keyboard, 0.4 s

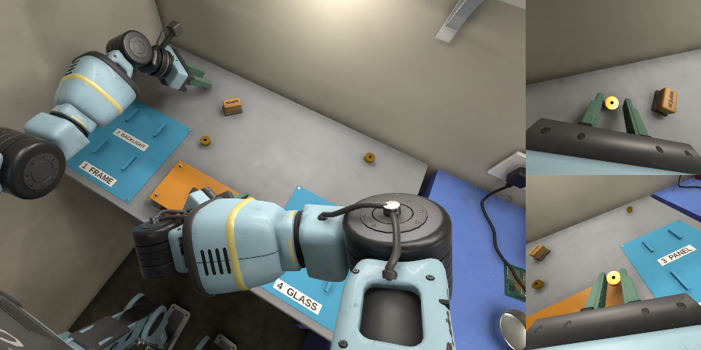R -5 550 219, 58 58 56, 70 -2 -71, 23. L -135 588 591, 62 70 36, 50 0 -86, 36. Base. Camera 624, 4 89 46, 100 -4 0

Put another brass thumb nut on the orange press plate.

R> d3 f9 w4 x12 L> d5 f13 w3 x24
